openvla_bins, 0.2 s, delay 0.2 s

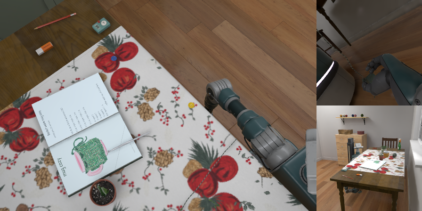R 276 298 1576, 56 83 3, -81 55 -20, 32, tips 15 23 124, 24 70 125, 6 70 126, -10 40 66, -21 39 59. Camera 1669, -4 -38 -92

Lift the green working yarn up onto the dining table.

131 138 127 126 128 127 84 128 128 128 128 128 128 128 128 128 128 128 128 128 128 128
